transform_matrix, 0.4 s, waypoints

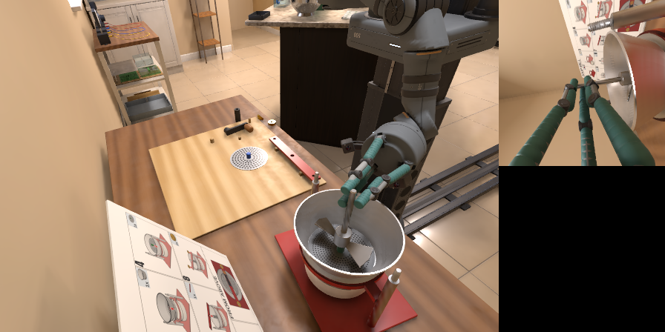R 526 378 212, 94 35 5, 22 -46 -86, 17. Camera 785 586 533, -30 -71 -63, -89 44 -7
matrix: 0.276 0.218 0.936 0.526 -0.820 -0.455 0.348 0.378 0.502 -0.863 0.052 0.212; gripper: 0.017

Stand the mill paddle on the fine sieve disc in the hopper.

matrix: 0.309 0.228 0.923 0.525 -0.807 -0.450 0.381 0.380 0.503 -0.863 0.045 0.200; gripper: 0.000
